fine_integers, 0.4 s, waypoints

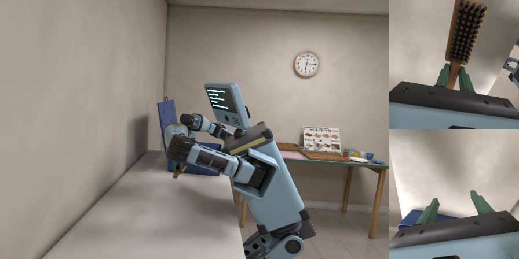R 461 -274 240, 0 1 -100, 86 51 0, 76. L 433 61 213, -6 0 -100, -100 -2 6, 23. Base. Camera 156 1431 662, 14 -98 -16, -99 -16 6
46063,-27419,23982,-15589,-27244,-68,7575,43329,6130,21270,22134,-21659,-599,2314,0,0,0

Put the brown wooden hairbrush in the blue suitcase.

46044,-27347,24013,-15590,-27248,-62,7575,43309,6199,21297,22127,-21653,-582,1661,-181,-3506,-10
